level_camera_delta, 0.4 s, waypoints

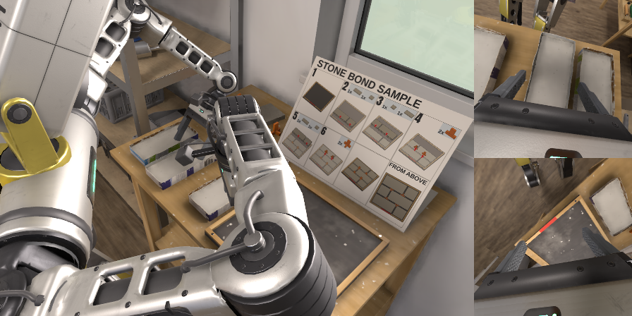R -1 525 452, 0 100 0, -24 0 97, 110. L -135 666 808, -49 76 -42, -66 0 76, 102. Base. Camera 726, 0 66 75, 100 0 0

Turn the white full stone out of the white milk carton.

L502540498 B500500500
